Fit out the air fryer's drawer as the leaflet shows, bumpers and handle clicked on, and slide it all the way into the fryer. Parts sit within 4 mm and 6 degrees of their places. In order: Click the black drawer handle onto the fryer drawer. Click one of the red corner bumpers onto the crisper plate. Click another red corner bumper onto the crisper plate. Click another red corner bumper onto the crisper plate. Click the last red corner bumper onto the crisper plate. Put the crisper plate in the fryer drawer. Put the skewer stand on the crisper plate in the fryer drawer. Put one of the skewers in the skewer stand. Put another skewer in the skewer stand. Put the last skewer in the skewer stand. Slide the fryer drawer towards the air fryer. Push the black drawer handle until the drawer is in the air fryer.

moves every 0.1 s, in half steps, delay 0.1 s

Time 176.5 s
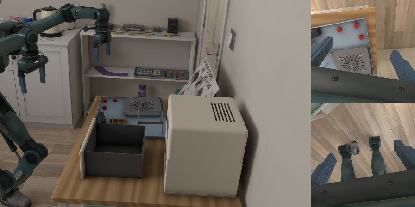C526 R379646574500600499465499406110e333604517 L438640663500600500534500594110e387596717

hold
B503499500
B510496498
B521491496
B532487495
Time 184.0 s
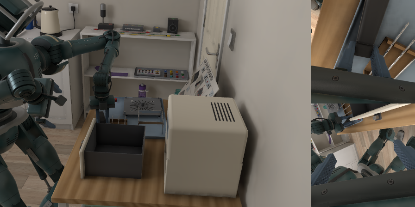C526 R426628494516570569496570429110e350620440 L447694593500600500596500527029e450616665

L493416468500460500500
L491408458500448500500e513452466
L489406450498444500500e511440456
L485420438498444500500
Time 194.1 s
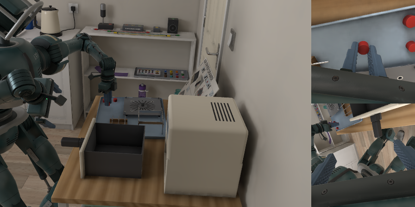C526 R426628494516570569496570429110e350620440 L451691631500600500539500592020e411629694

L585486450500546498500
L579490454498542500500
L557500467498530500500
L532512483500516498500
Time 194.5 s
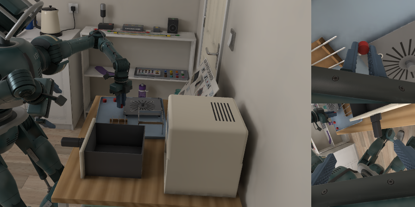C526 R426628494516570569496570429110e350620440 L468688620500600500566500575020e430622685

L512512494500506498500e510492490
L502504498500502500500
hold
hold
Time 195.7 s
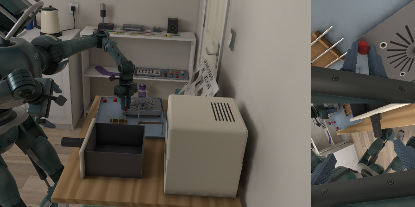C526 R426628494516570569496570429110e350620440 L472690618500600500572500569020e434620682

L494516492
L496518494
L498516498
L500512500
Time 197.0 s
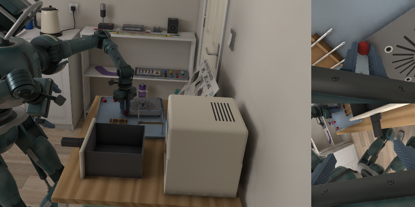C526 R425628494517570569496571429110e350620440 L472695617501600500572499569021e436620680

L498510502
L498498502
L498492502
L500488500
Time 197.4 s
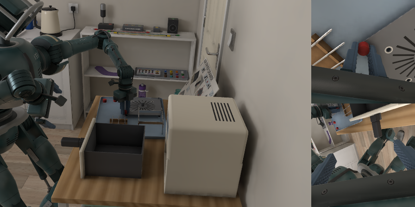C526 R426628494516570569496570429110e350620440 L472695617500600500572500569020e436621680

L500490500
hold
hold
hold
L500496500
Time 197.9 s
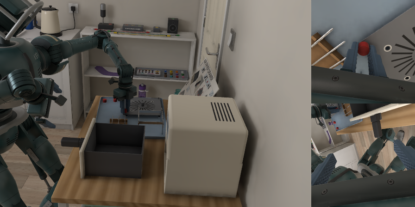C526 R426628494516570569496570429110e350620440 L472693617500600500572500569020e435620681

L500492500
L500498500
L500508500
L500510500
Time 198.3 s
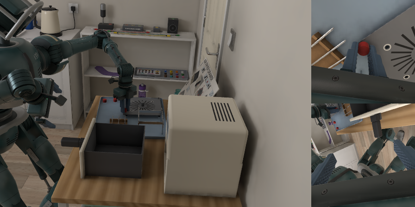C526 R426628494516570569496570429110e350620440 L472693617500600500572500569020e435620681

hold
hold
hold
L500504500
L500508500500500500510
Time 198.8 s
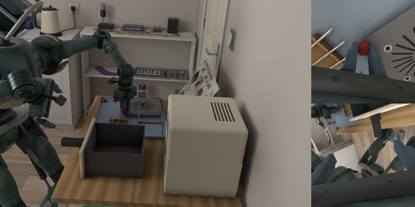C526 R426628494516570569496570429110e350620440 L472694617500600500572500569020e436620681

L500506500500500500507
hold
hold
L500498500
L500486500
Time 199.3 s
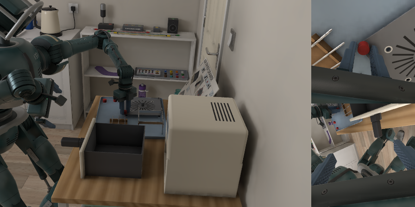C526 R426628494516570569496570429110e350620440 L472695617500600500572500569027e436621681

L500474500
L500478500
hold
hold
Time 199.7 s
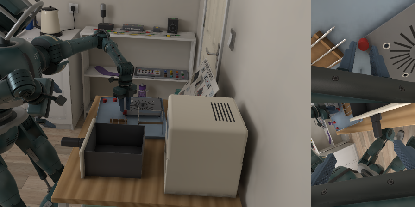C526 R426628494516570569496570429110e350620440 L472691617500600500572500569027e435620681

L500502500500500500485
hold
hold
hold
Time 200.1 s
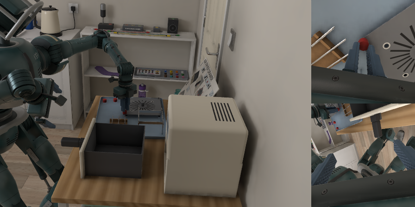C526 R426628494516570569496570429110e350620440 L472691617500600500572500569012e435620681

hold
L500510500
L500520500
L500526500
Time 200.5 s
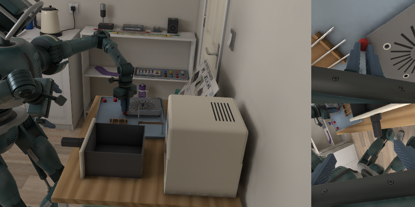C526 R426628494516570569496570429110e350620440 L472692617500600500572500569012e435620681

L500534500
L500534502
L500532502
L500522502
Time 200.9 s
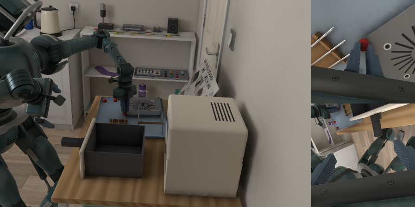C526 R425628494517570569496571429110e350620440 L472692617501600500572499569012e436620681

L500510502
L500502502
R502498500 L500494502500500500518
L500492500
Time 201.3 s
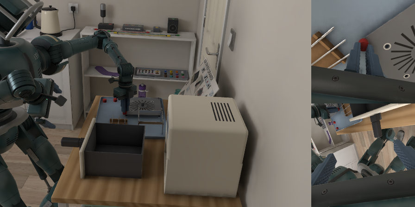C526 R426628494516570569496570429110e350620440 L472692617500600500572500569012e435621681

hold
hold
L500502500
L500514500e502492496
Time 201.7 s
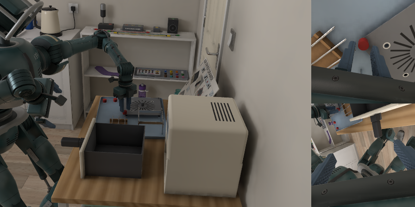C526 R426627494516570569496570429110e350620440 L472691617500600500572500569030e435620681

L500524500e504496498
L502516500e504500496
hold
L500500500
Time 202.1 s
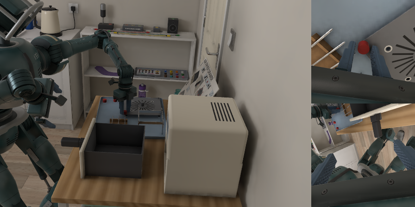C526 R426627494516570569496570429110e350620440 L472694617500600501572500570030e436620680

L500500500498500500470
hold
L500500500500500500500
hold
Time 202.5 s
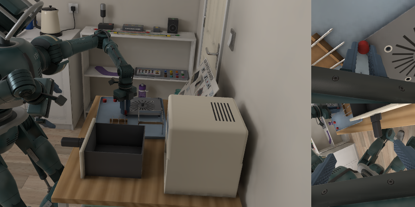C526 R426628494516570569496570429110e350620440 L472694617500600500572500570021e436620681

hold
L500496500
L500490500
hold
hold
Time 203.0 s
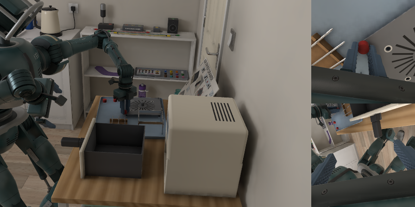C526 R426628494516570569496570429110e350620440 L472693617500600500572500569020e435620681

hold
L500504500
L500510500502500498510
L500508500
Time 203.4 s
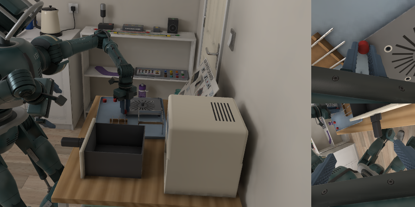C526 R426628494516570569496570429110e350620440 L472694617500600500572500569020e435620681

hold
hold
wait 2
L498480508500502500504
L492460520500506500500
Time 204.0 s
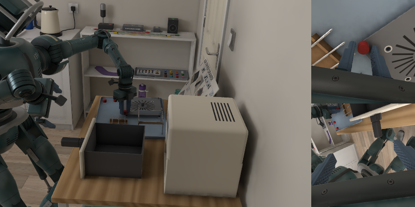C526 R426628494516570569496570429110e350620440 L472694617500600500572499569030e436620680

L483460546500520500500
L473472571500536502500
L468484585500546502500
L464492591502550500500
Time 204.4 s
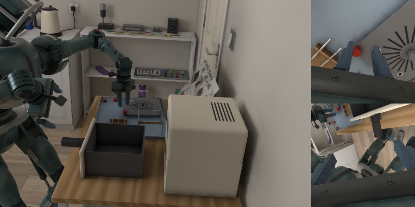C526 R426628494516570569496571429110e350620440 L468687626500600500581500558034e425623688

L464498593502552500500
L462500595502552502500e397544528
L462500595502552502500e404544516
L464502587502548502500
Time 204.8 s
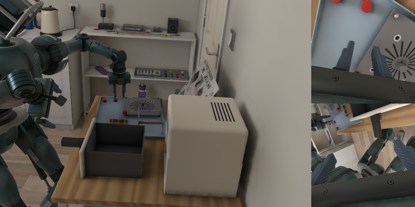C526 R426628494516570569496571429110e350620440 L461686646501600499597500524034e404632696

L477510564502534500500
L487516534500518500500
L496512512
L500506504
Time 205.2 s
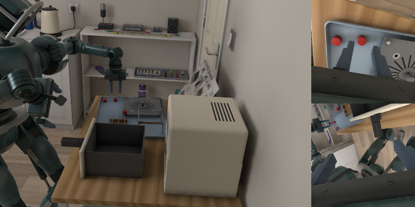C526 R426628494516570569496571429110e350620440 L456688659501600499600499499034e390637697

L500502500502500500500
hold
L500502498
L500520494
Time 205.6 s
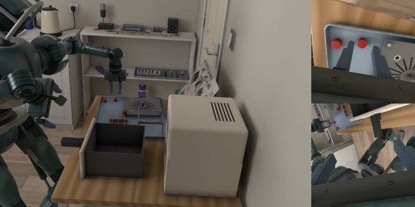C526 R426628494516570569496570429110e350620440 L456689659501600500600499498034e390636697

L500540488500500502500
L500546490e508500500
L500540494e506500500
L500524498e500504500
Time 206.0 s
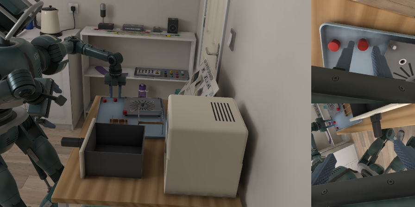C526 R426628494516570569496570429110e350620440 L456695658499600500600501498034e392636697

Le500502500
hold
L500498500500500500466
hold
